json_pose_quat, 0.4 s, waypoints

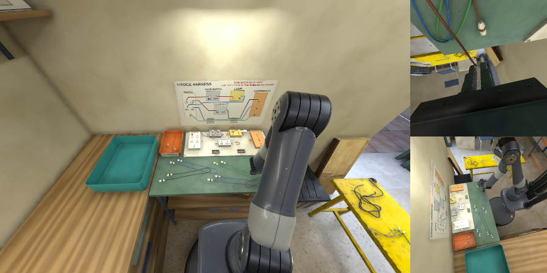R 411 -250 74, 23 -75 -62, 96 29 0, 10. Base. Head 0 45. Camera 22 153 728, 71 0 -71, 0 -100 0
{"arm": {"position": [0.411, -0.250, 0.074], "rotation": [0.349, 0.537, 0.723, -0.259], "gripper": 0.010}, "base": [0.000, 0.000, 0.000], "head": [0.000, 0.786]}

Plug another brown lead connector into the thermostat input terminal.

{"arm": {"position": [0.382, -0.181, 0.198], "rotation": [0.207, 0.680, 0.673, -0.204], "gripper": 0.000}, "head": [-0.003, 0.786]}
